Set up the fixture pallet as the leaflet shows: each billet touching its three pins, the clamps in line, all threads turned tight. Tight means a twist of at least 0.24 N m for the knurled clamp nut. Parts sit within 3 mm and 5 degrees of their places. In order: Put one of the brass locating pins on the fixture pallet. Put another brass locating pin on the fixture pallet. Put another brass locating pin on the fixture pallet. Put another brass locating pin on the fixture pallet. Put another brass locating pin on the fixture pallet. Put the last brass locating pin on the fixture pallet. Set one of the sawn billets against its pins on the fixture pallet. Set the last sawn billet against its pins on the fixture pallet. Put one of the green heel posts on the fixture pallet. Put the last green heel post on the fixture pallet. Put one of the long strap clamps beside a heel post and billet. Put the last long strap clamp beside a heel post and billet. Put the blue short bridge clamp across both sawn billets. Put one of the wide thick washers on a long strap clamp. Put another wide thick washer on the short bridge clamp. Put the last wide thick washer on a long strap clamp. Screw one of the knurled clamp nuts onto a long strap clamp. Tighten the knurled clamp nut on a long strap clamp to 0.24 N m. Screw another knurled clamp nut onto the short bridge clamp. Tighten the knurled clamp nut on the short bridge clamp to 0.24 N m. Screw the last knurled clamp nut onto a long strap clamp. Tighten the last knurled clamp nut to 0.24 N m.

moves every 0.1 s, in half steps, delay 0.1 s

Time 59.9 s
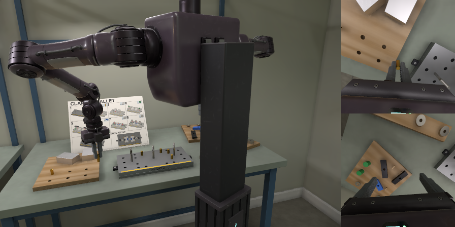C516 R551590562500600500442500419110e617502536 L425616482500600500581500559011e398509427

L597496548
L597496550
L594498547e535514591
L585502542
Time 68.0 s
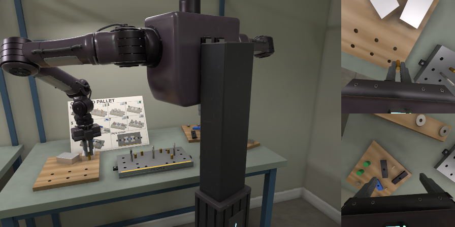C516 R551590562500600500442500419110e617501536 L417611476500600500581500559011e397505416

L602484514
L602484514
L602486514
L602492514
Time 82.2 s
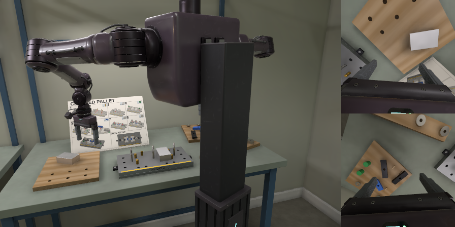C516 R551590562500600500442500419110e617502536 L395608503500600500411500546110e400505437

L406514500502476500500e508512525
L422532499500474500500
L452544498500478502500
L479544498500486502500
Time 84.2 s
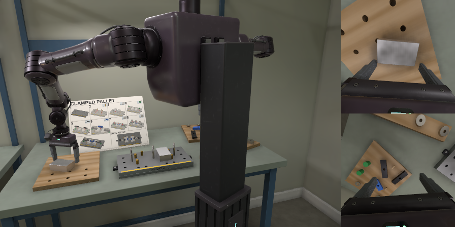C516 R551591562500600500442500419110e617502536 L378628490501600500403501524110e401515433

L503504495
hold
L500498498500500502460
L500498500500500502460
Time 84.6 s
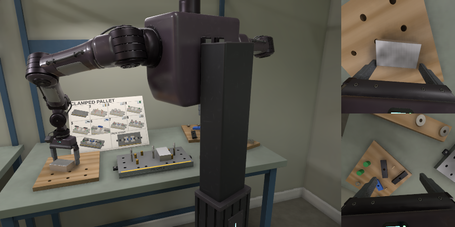C516 R551590562500600500442500419110e617502536 L378629490500600500403500524110e401516433

L502500500500500500460
hold
hold
L501498496500500500460
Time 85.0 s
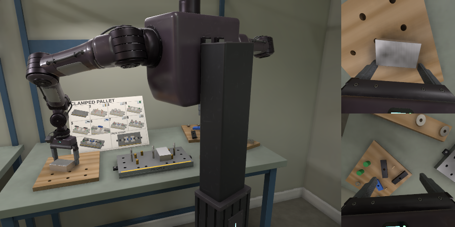C516 R551591562500600500442500419110e617502536 L378629490500600500403500524090e401516433

L499498496500500500460
L500498498500500500490
L500498498500500500490
L500498498500500500490
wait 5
L503474497500506500500
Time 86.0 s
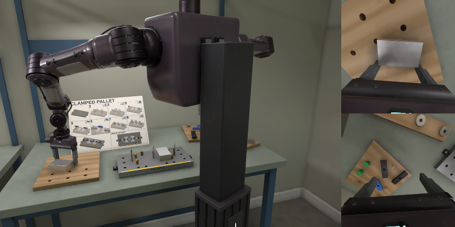C516 R551590562500600500442500419110e617502536 L378629490500600500403500524090e401516433

L510448498500512500500e492464492
L533432499500520500500
L561432499500526500500
L586448499498528500500
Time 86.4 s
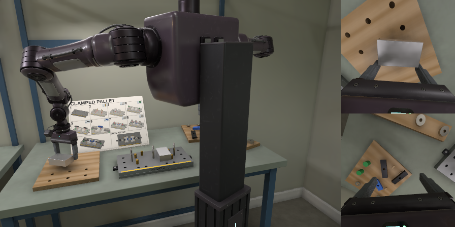C516 R551590562500600500442500419110e617501536 L383618490500600500406500535090e398508428

L601470502498526500500
L606482505500526500500
L605482503500526500500
L605482503500526500500e503494524
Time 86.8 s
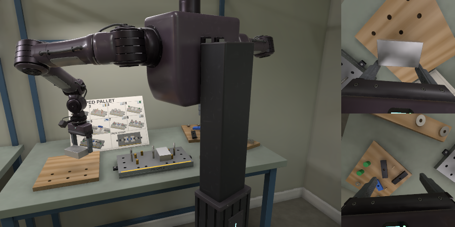C516 R551590562500600500442500419110e617501536 L404612491500600501416499554090e398506427

L605482501498526500500e506496536
L605482501498526500500e507498539
L607484503500524500500e510500547
L607484501500524500500e514502552
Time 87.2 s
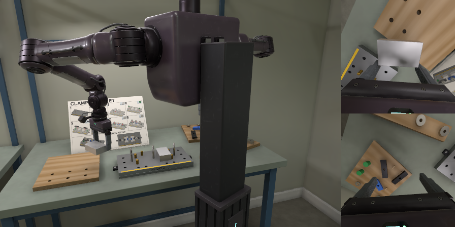C516 R551591562500600500442500419110e617501536 L428609492500600500428499569090e400505434

L605482501500526500500e517502558
L605482501498526498500e523506565
L605484501498526500500e531504575
L605490501500528500500e537508576
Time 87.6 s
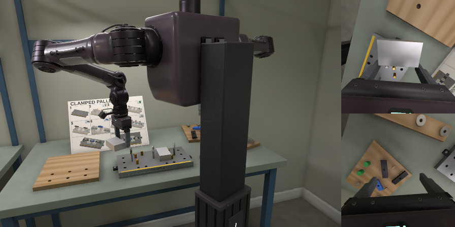C516 R551590562500600500442500419110e617501536 L451606493500600500443500582090e404506448

L601502502500530500500e541512575
L582530502500530500500
L561554499500530500500
L534558498500524500500
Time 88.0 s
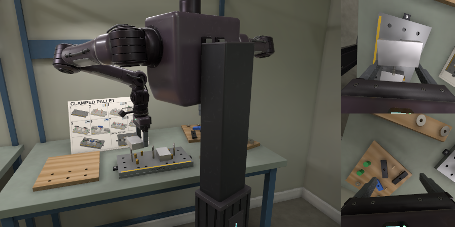C516 R552591562500600500442500419110e617502536 L471610494500600500463500593090e414512462

L512546497500516500500
L499524496500508500500
hold
hold
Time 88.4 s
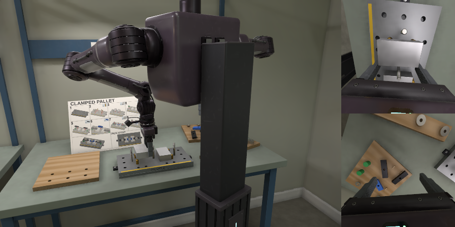C516 R551591562500600500442500419110e617502536 L474619494501600500473500596090e416516463

hold
L502496498500500502500
L500496498
L506500501
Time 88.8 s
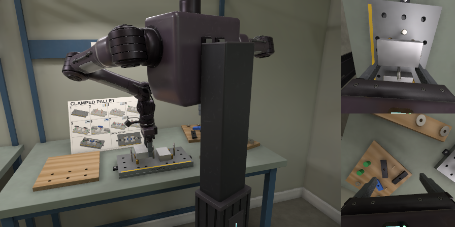C516 R552591562500600500442500419110e617502536 L474619494500600500473500596090e416516464

L519502504502504498500
L523508503
L513518501
L504524499500500500500
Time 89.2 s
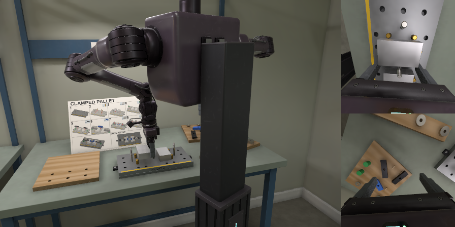C516 R551591562500600500442500419110e617502536 L478621495502600501475500597090e418518465

L500524498
L495518497
L494508499
L492500502
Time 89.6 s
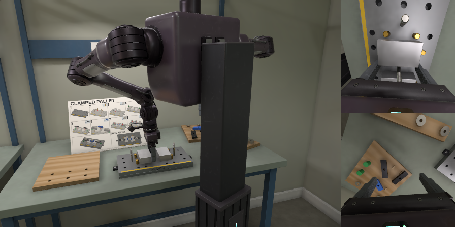C516 R551591562500600500442500419110e617502536 L478626496502600500475500597090e419521465

L492498502
L492498502
hold
hold
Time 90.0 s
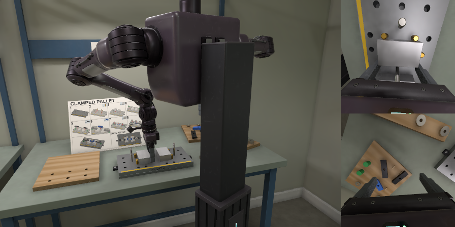C516 R552590562500600500442500419110e617502536 L477626496502600500475500597090e418521465

hold
L496498501500500500512
hold
hold
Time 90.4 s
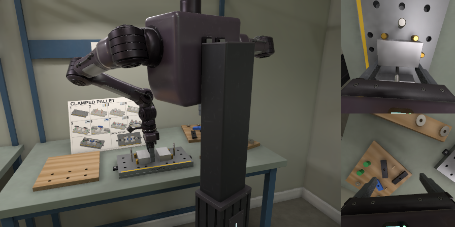C516 R552591562500600500442500419110e617502536 L477626496502600500475501597090e418521465

hold
hold
L499500496
R502500500500498500460 L501496496
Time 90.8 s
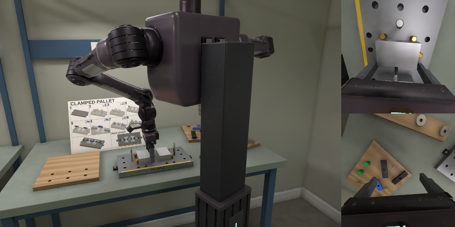C516 R551591562500600500442500419110e617502536 L476626497502600500475500597102e418520465

R512508510500488500460 L501474496e497480505
R524518523500478500460 L497450495
R532526534500470500500 L485442487
R538530541502466500460 L468450476
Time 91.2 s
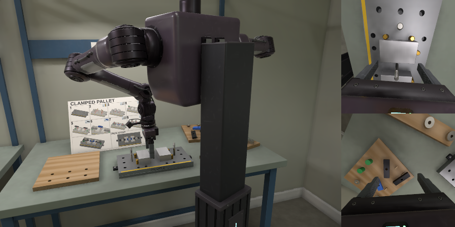C516 R556595568500600499455499411085e617502536 L475618496502600500475500597102e415515464

R538530543502464500460 L442472462500502500500
R538532541502464500500 L420492446
R536532541502462500500 L413502440e450478415
R538532543500462500500 L412502438e455472410
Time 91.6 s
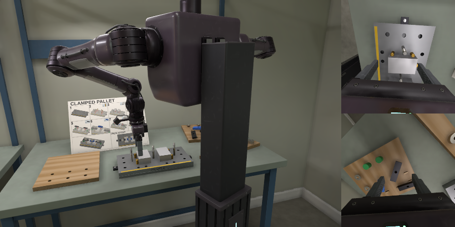C516 R564602578500600500481500402056e617502536 L459614486502600500475500597102e405509448

R541532544500464502500 L411502440500502502500
R540532542502464502500 L413504440
R537534537502462500500 L413504440
R528536533502464500500 L411502440e489498386
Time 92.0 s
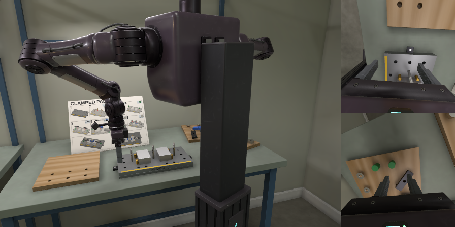C516 R573610587500600500509500400045e615504538 L440615473501600500476500597102e398505425

R517538521502468500500 L409502440
R508534508502476500500 L410504438500502500500
R504520501500486500500 L411504440e514500405
L411500440
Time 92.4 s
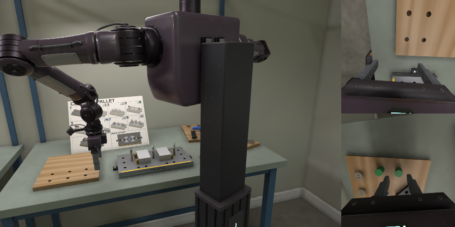C516 R576617591500600500528500404045e613507540 L420616460501600501477500597102e399505401

L413492440
L416478443500500502500
L423458448
L434436453
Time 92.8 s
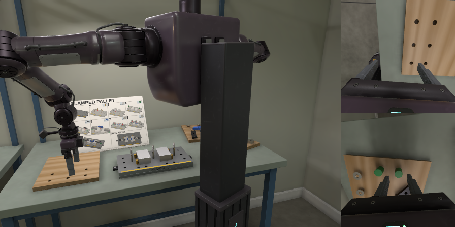C516 R576617591500600500528500404045e613507540 L401611448501600501477500597102e405503384

L452416468498498502500
L470406478
L487414487498498500500
L495432495
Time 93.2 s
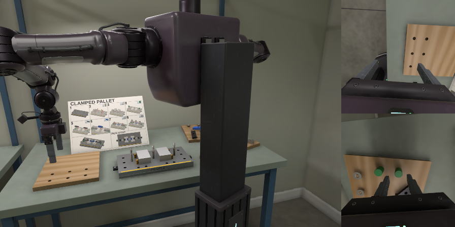C516 R576617590500600500528500404045e613507540 L394592442500600501476499597102e411502374

L500470498498498500500
L500502500
L502510498
L502504498
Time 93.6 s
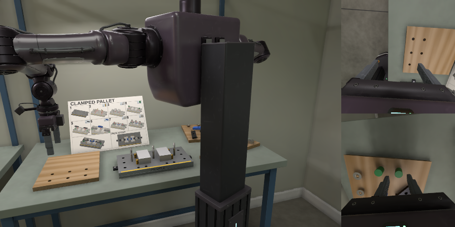C516 R576617591500600500528500404045e613507540 L393589442500600500475500597102e411502374

hold
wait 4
L502500500
hold
hold
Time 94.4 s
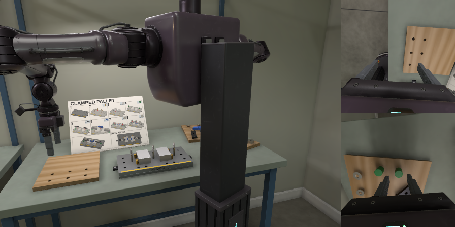C516 R576617591500600500528500404045e613507540 L394589443500600500475500597102e410501374

hold
R502500498500490500500
R501504496500478500500
R501518496502476500500
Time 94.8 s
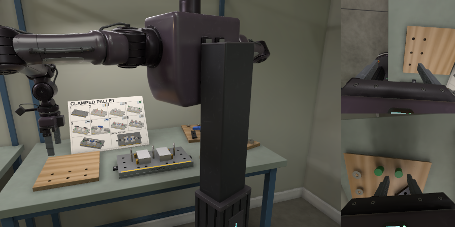C516 R576618590500600500535500406045e613507540 L394589443500600500475500597102e410501374

R502528498502480500500
R502532498
R501534496
R502532498500500500500
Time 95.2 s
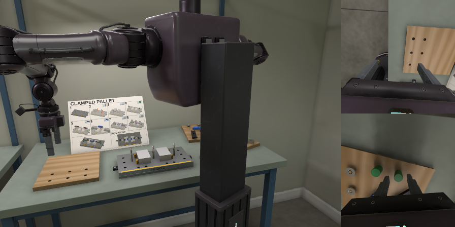C516 R576625590500600500544500410045e611510542 L394589443500600500475500597102e410501374

R500526498
R500514498
hold
R502498498
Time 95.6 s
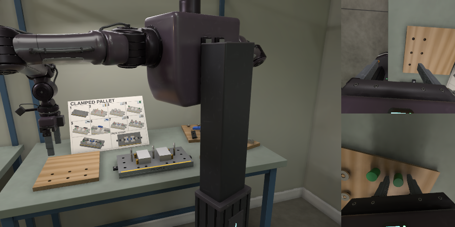C516 R576629590500600500544500410045e609512543 L394589443500600500475500597102e411501374

R502498498500500500460
R502498498500500500460
R500498498500500500460
hold
R500498498500500500461
hold
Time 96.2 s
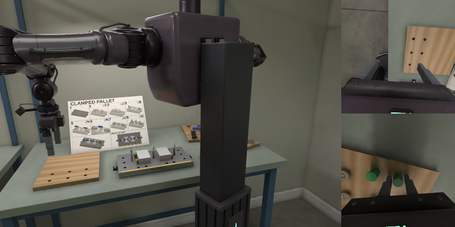C516 R576629590500600500544500410024e609512543 L394589443500600500475500597102e411501374

hold
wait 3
R502476498
R497454497500498500500
R482446484500496500500
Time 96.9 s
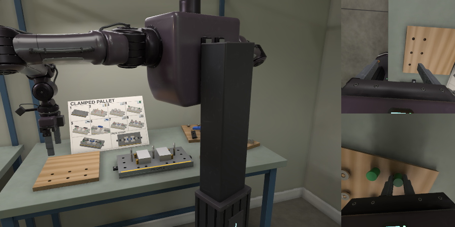C516 R576626590500600500544500410023e611510542 L394589443500600500475500597102e411501374

R464450465500496500500
R440464450500496500500
R423480437500494500500
R415488431500494500500
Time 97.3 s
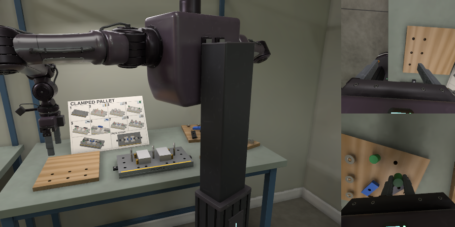C516 R566617582500600500547500412023e612508541 L394589442500600500475500597102e410501374

R415488431500494500500
R417488430498494500500e470514523
R417488430498494500500
R417486432500494502500
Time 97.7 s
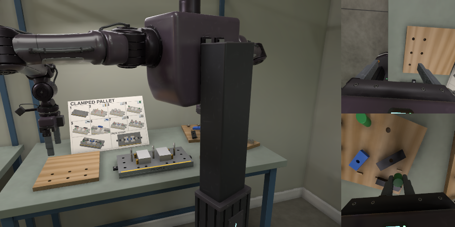C516 R547614567500600500551500414023e607511545 L393589443500600500475500597102e410501374

R417488430500494500500
R415488431500494500500
R415488433500494500500
R417488432500494500500e425526533
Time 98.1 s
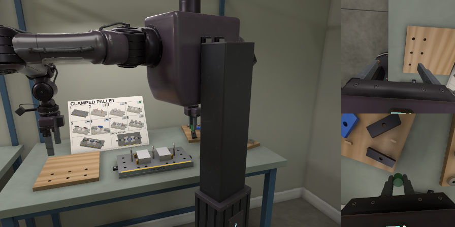C516 R528612552500600500555500416023e595518551 L393589442500600500475500597102e410501374

R417488432500494500500e407514535
R417486430498494500500e395496536
R417486430498494500500e386484531
R417486432500494500500e376476523
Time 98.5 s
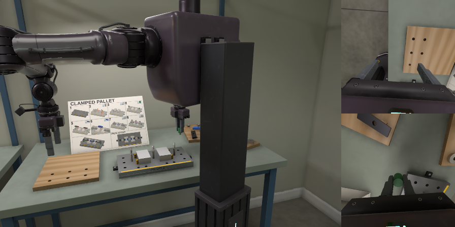C516 R509609537500600500559500419023e573518558 L393589442500600500475500597102e411501374

R417488432500494500500e372468514
R419488432500494502500e369460500
R419486432500494502500e372460487
R419486432500494500500e382478475
